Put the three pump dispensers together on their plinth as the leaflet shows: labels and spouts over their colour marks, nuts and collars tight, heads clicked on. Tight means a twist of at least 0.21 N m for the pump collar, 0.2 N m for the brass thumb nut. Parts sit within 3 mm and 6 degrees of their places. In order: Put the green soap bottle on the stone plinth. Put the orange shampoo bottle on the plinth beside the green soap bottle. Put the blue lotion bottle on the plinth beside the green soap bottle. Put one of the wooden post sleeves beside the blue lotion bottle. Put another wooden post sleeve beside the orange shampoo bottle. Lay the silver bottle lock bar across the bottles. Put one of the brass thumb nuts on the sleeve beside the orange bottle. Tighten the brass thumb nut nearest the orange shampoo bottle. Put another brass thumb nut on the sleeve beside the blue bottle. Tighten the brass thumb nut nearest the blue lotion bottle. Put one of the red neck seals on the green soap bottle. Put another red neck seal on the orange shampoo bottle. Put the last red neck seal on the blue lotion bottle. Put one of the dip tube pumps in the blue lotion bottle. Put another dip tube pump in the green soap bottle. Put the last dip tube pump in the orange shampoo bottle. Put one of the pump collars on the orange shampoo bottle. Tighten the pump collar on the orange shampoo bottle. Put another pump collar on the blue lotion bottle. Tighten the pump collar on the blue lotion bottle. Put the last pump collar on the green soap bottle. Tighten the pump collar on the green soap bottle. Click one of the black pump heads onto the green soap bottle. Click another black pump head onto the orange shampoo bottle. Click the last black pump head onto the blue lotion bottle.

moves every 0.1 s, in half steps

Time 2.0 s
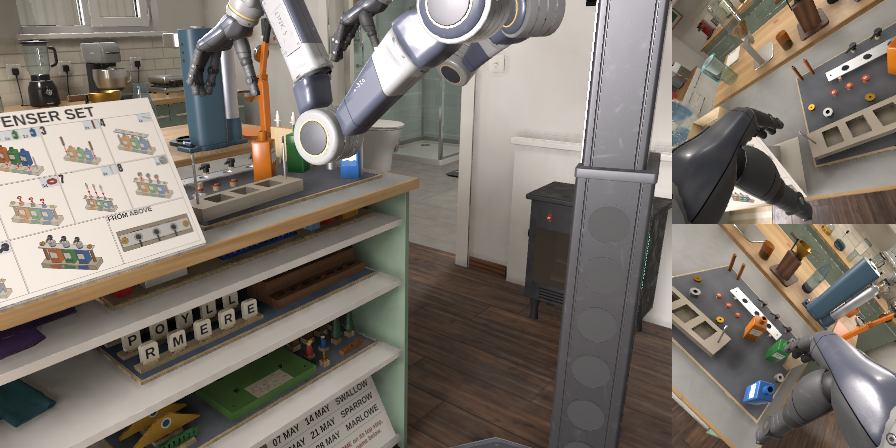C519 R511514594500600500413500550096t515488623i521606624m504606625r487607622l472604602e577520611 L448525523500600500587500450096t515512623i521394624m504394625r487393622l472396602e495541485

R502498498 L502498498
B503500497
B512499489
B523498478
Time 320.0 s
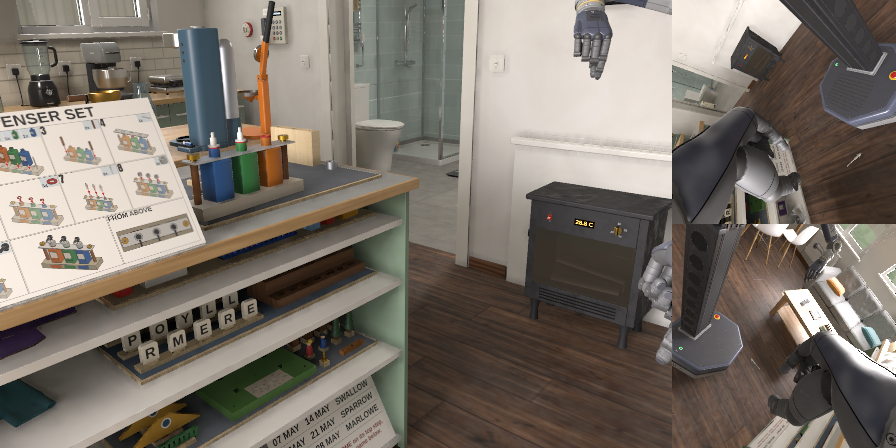C519 R646527580500600500477500403018t515524624i515570626m507543574r490540566l479539559e715497578 L585586386474595515441496419019t515478624i515431625m506456574r490460566l479461560e645504337

L487568576509496513500t500499500i500501500m500500501r500499500l499500500e485556513
L487568576509496513500t500501501i500498501m500500501r500500501l500500501
L487568576509494513500t500503501i499496501l500500501
L485566576509494511500t500501500
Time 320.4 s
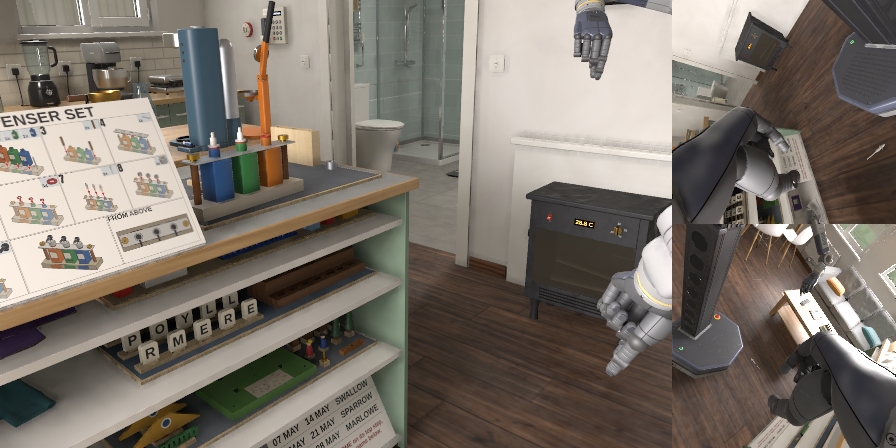C519 R646527581500600500477500403018t515524624i515570626m507543574r490540566l479539559e715496578 L582601403465591520445497417017t515476625i515432626m506456574r490460566l479461560e642518341

L487566576507496511500e481564530
L487568576507496513500e481562534
L487568576509496513500e486566540
L487568576509496511500e490572547
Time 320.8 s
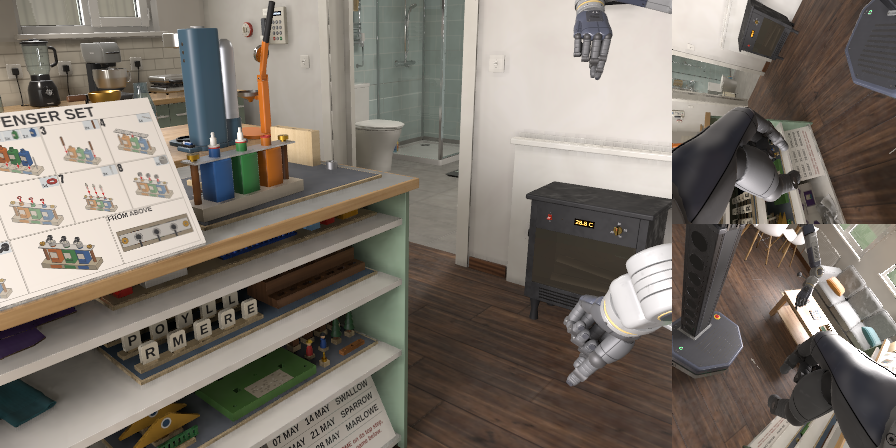C519 R646527581500600500477500403018t515524624i515570626m507543574r490540566l479539559e715496578 L578616420456587524447497415017t515476624i515431626m506456574r490460566l478461560e638532349

L485566576509496511500e502578558
L485566576509496513500e504574564
L487564572509496511500
L490554561507496509500
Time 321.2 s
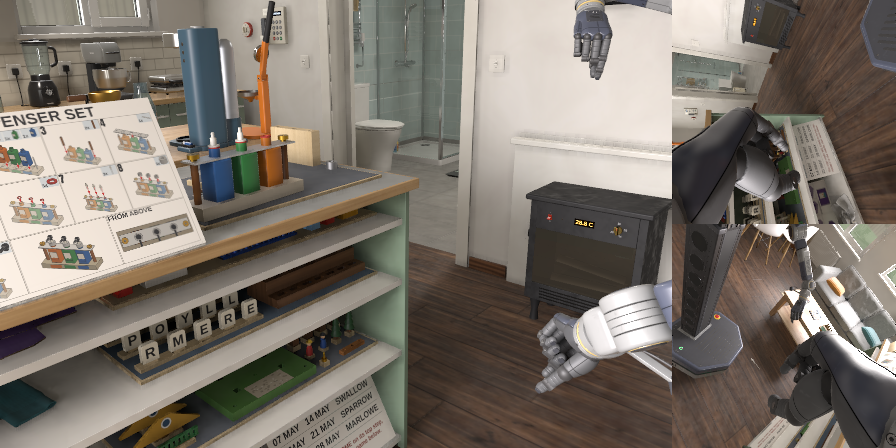C519 R646527581500600500477500403018t515524624i515570626m507543574r490540566l479539559e715496578 L574631437449581529450499413017t515476624i515431626m506456574r490460566l478461560e638548363

L494538543505498508500
L496522522
L499508508502500502500
hold
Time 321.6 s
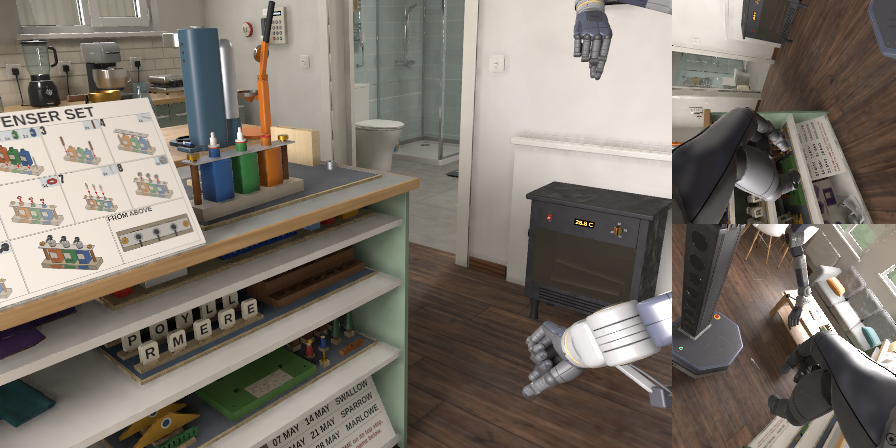C519 R646527581500600500477500403018t515524624i515570626m507543574r490540566l479539559e715496578 L573636444446578530451499413017t515476624i515431626m506456574r490460566l478461560e638554370

hold
hold
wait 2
L500500496
hold
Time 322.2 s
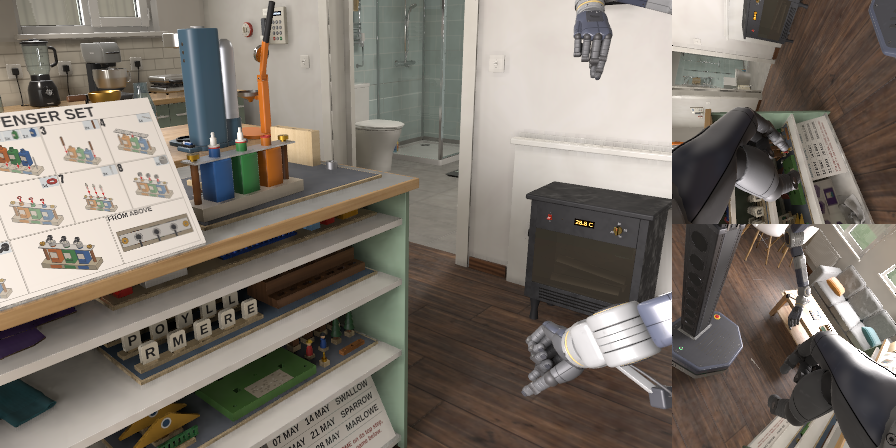C519 R646527581500600500477500403018t515524624i515570626m507543574r490540566l479539559e715496578 L573636444446578530451500413017t515476624i515431626m506456574r490460566l478461560e638554370

hold
hold
R502500498
R502504498 L502504498
R502510498e500512500 L502512498e498512498
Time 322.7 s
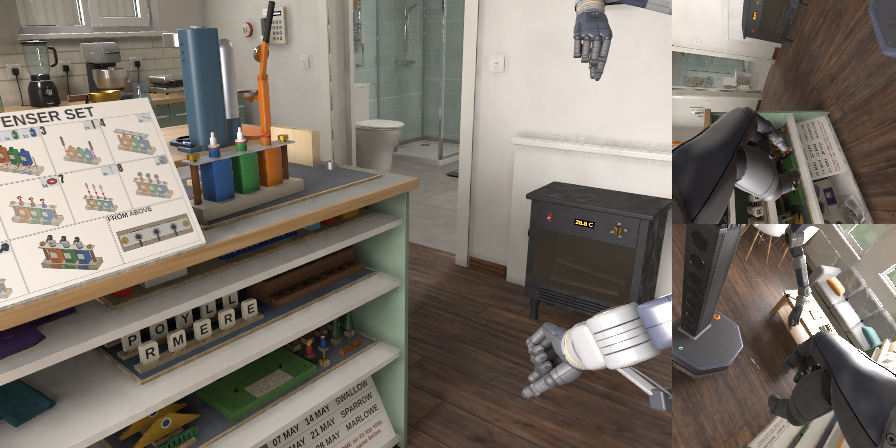C519 R646528581500600500477500403018t515524624i515570626m507543574r490540566l479539559e715496578 L573637443446578530451500413017t515476624i515431626m506456574r490460566l478461560e638554370

R502518498e500520500 L500520500e498520496
R502524498e500526500 L500524500e500526498
R502528498e500532500 L502528498e500530500
R502536498e500538500 L502536498e500536500
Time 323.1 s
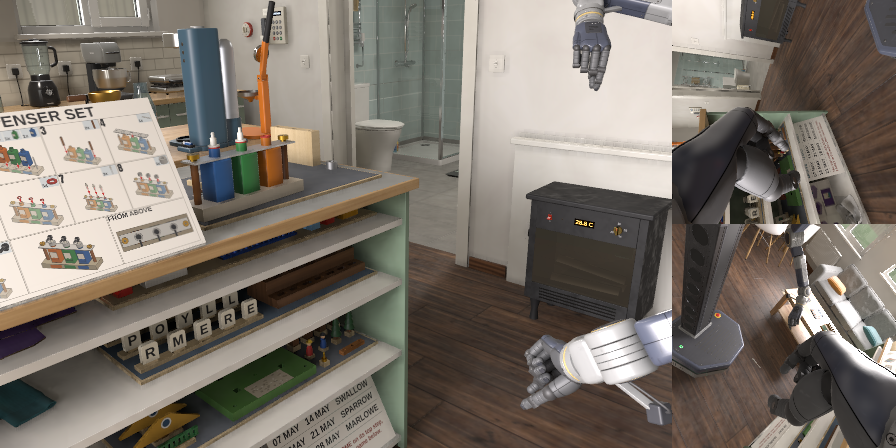C519 R646534581500600500477500403018t515524624i515570626m507543574r490540566l479539559e715502578 L573643443446578530451500413017t515476624i515431626m506456574r490460566l478461560e638559370

R502542498e500542500 L502544498e500542502
R502548498e500546500 L500548500e501546506
R502548498e500546500 L500548500e501546506
R502544498e500544500 L502544500e500544502
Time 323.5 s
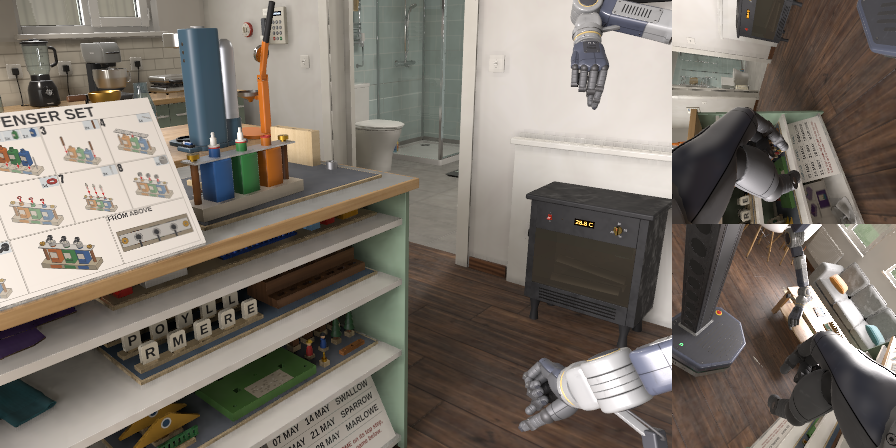C519 R646545581500600499477500403018t515524624i515570626m507543574r490540566l479539559e715512577 L573654443446578530451500413017t515476624i515431626m506456574r490460566l478461560e638569371

R502540498e500542500 L502542498e500542500
R502538498e498542500 L500540498e500540500
R502538498e498540500 L500540498e500540500
R502540498e500540500 L502540500e500542500
